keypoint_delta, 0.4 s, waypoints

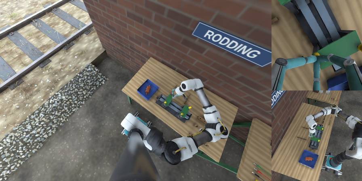R 410 947 302, 0 100 0, -99 0 13, 0, tips 0 -7 200, 6 3 200, -6 3 200. Base. Camera 1120, 0 93 36, 100 0 0

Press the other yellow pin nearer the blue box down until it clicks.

R458463470495500500503500499t500501500i500501500m501501500 B500500500
